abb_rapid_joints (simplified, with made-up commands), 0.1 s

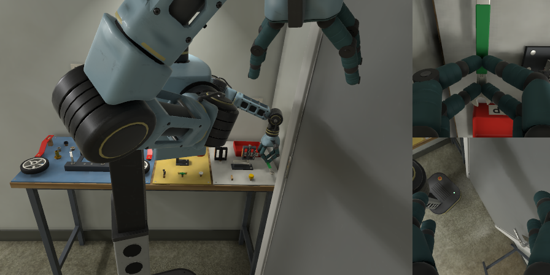R joints 71 145 -19 102 -24 115 -135, 141 -399 657, 42 29 -86, 71 -70 12, 112, tips 19 -66 131, 19 66 131, -19 66 131, -19 -66 131. L joints 60 28 -81 55 -109 71 -166, 559 225 56, 0 0 -100, -97 26 0, 0, tips 19 8 127, 19 -7 127, -19 -7 128, -19 8 127. Torso joints 844. Base. Camera -113 -715 731, 31 83 -46, 95 -32 6
T_ROB_R: MoveAbsJ [71.1,144.9,-18.8,101.8,-23.8,115.2,-134.6], v10, fine, tool0;
T_ROB_R: g_MoveTo 111.7;
T_ROB_R: Set_thumb [18.6,-65.9,131.1];
T_ROB_R: Set_index [18.6,65.7,131.2];
T_ROB_R: Set_middle [-18.6,65.7,131.2];
T_ROB_R: Set_ring [-18.6,-65.7,131.2];
T_ROB_L: MoveAbsJ [60.4,27.7,-81.0,55.3,-109.3,71.0,-166.3], v10, fine, tool0;
T_ROB_L: g_MoveTo 0.0;
T_ROB_L: Set_thumb [18.6,7.9,127.2];
T_ROB_L: Set_index [18.6,-6.7,127.1];
T_ROB_L: Set_middle [-18.6,-7.0,127.5];
T_ROB_L: Set_ring [-18.6,7.8,127.5];
Set_torso [844.2];
Set_base [0.0,0.0,0.0];

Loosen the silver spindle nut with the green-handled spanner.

T_ROB_L: MoveAbsJ [65.4,35.0,-79.6,70.4,-107.6,79.6,-160.0], v800, fine, tool0;
T_ROB_L: Set_thumb [18.5,-20.1,106.2];
T_ROB_L: Set_index [18.6,33.3,89.0];
T_ROB_L: Set_middle [-18.6,33.0,88.4];
T_ROB_L: Set_ring [-18.6,-33.2,88.4];
Set_base [-0.1,0.0,0.0];
